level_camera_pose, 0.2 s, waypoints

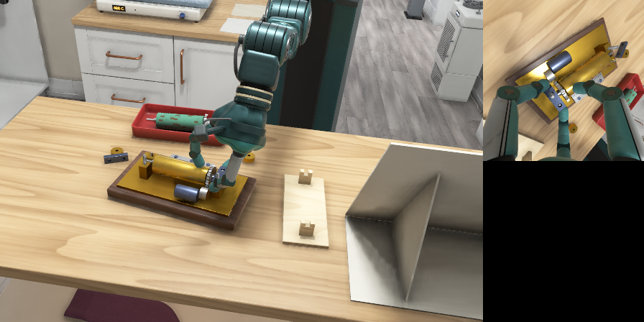R -21 504 658, -38 91 14, -16 -21 96, 49, tips 0 -35 153, 23 13 150, -32 18 153. Base. Camera 576, 4 59 81, 100 -6 0
R495626415462591514484479596049t500500500i500500500m500500500 B500500500

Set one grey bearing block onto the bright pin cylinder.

R495623415462591514484479596053t500499500i504502501m499501500
